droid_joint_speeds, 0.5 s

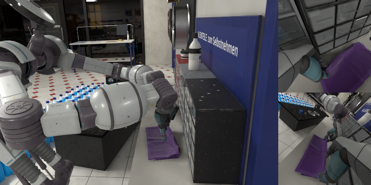R joints 99 53 -72 88 111 -68 -63, 767 -244 958, 9 4 -99, 4 100 5, 38, tips 22 18 153, 21 99 155, 9 54 93. L joints 90 34 -70 95 62 -66 57, 773 0 883, -27 -32 -91, -96 15 23, 0, tips 22 -45 154, 26 -66 156, 9 -56 79. Torso joints 443. Camera 765 -1116 1422, -11 95 -31, 99 10 -5

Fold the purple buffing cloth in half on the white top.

[-0.23, 0.12, 0.21, 0.07, 0.43, 0.09, -0.20, 0.59, 0.001, -0.014, -0.001, 0.001, 0.014, 0.000, 0.000, 0.000, 0.000, 0.10, 0.07, 0.02, 0.26, -0.13, -0.16, 0.13, 1.00, 0.000, 0.000, 0.000, 0.000, 0.000, 0.000, 0.000, 0.000, 0.000, 0.000]
